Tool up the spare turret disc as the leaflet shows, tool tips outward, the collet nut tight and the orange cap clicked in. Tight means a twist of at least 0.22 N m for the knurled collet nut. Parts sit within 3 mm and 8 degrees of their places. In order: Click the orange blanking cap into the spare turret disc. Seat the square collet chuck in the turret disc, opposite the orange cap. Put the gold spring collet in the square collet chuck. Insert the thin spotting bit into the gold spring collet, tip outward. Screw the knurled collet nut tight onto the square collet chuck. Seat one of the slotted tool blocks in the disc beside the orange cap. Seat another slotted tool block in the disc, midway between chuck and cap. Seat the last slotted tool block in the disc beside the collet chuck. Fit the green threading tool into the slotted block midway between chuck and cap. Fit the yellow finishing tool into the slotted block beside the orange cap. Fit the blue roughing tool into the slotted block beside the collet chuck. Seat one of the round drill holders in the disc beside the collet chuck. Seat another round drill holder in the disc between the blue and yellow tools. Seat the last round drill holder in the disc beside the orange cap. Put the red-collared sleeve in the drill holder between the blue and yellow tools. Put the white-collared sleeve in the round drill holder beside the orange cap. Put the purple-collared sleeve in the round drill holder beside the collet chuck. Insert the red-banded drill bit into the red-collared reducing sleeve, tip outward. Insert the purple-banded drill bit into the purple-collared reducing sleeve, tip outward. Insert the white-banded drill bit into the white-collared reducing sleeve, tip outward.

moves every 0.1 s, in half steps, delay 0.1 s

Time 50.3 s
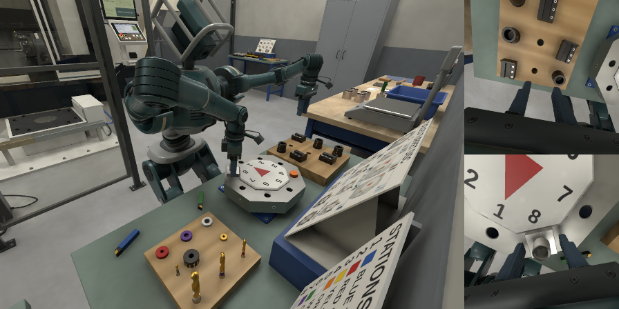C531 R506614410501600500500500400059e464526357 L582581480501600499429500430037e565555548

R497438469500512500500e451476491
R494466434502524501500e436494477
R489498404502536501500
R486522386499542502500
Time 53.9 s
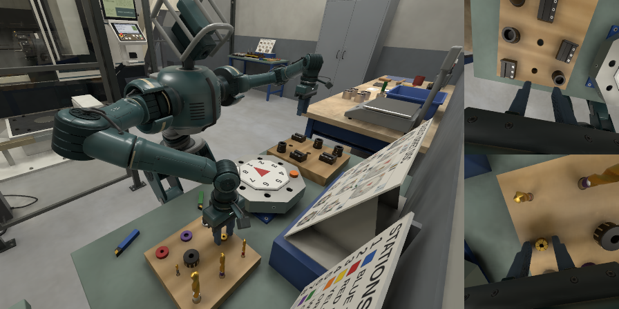C531 R499630347500600499429499429036e430548341 L582581480501600499429500430037e565555548

hold
hold
hold
hold
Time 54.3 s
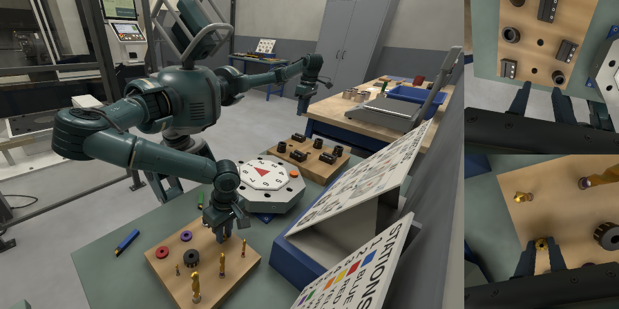C531 R499630347500600499429499429021e430548341 L582581480501600499429500430037e565555548

hold
R500496500
R500480500
R502458501
R502438507
R502426517
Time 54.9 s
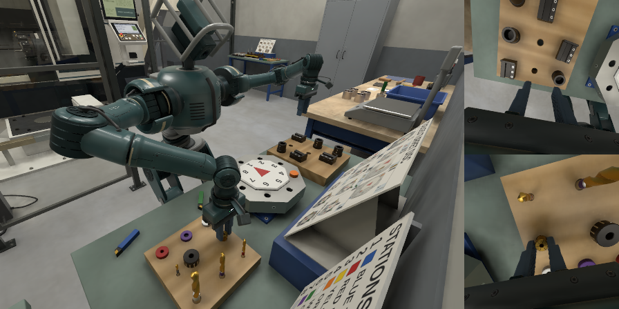C531 R500626347500600499429499429021e429547341 L582581480501600499429500430037e565555548

R505422545e498464509
R508426576e510458510
R511440601e525460510
R513454615e540462511
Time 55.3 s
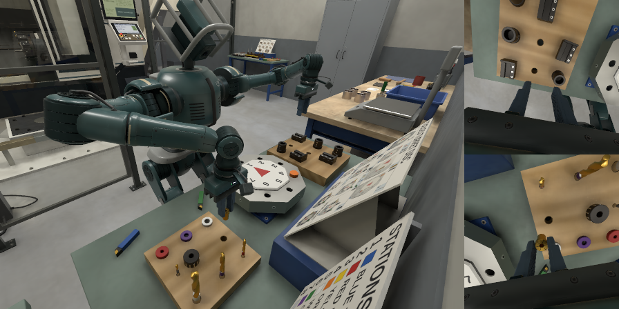C531 R501610356500600498429499429021e429540343 L582581480501600499429500430037e565555548

R514468621e552460516
R514474624503500500500e561462520
R514478624e570462525
R514480621e575462531
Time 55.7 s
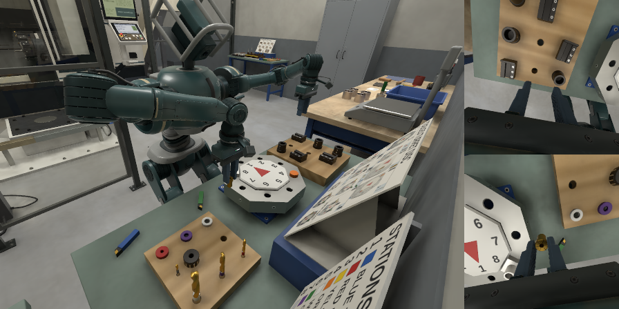C531 R503602382501600498429499429021e440531346 L582581480501600500429500430037e565555548

R513484605e569466535
R509490584
R507498559
R504506537
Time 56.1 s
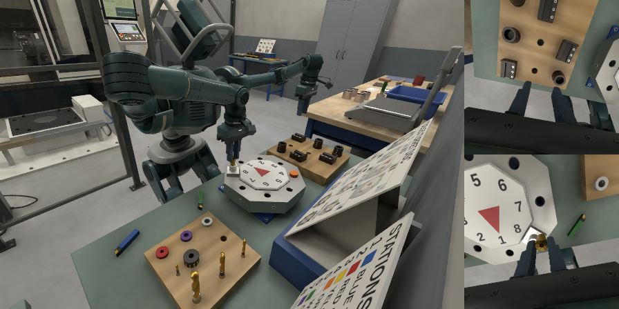C531 R505598404501600499429500429021e454524354 L582581480501600499429500430037e565555548

R503508518
R504508508
hold
hold
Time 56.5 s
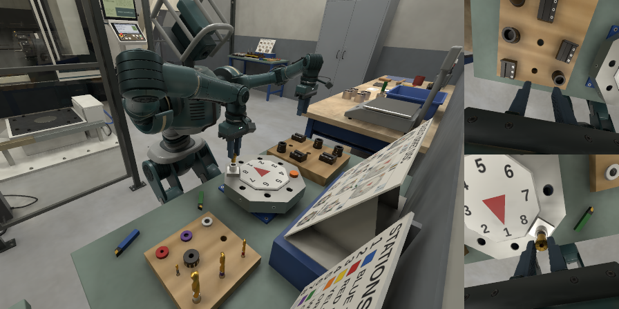C531 R506599410501600500429500429021e458523356 L582581480501600499429500430037e565555548

hold
R498508499498500499500
R498518499
R499522502
